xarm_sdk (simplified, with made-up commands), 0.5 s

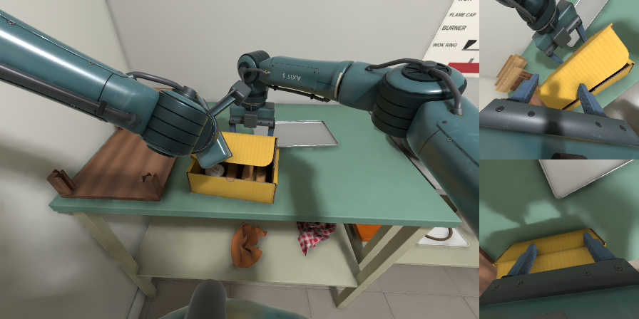R 588 -101 74, -4 1 -100, -29 -96 0, 90. L 482 -9 178, 75 -23 -62, -66 -37 -66, 76. Base. Head -7 41. Camera 113 -10 432, 75 -9 -66, -12 -99 0
right.set_servo_cartesian([587.6, -101.3, 73.6, 179.9, 2.3, -16.8])
right.set_gripper_position(695)
left.set_servo_cartesian([482.5, -8.7, 177.9, -133.3, -25.1, -85.0])
left.set_gripper_position(585)
base.move(0.0, 0.0, 0.0)
head.move(-7.0, 40.9)

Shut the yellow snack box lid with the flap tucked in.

right.set_servo_cartesian([587.3, -101.2, 73.6, 179.9, 2.3, -16.7])
left.set_servo_cartesian([488.7, -7.1, 131.5, -133.2, -30.7, -81.3])
base.move(0.2, 0.0, 0.0)
head.move(-6.9, 40.9)
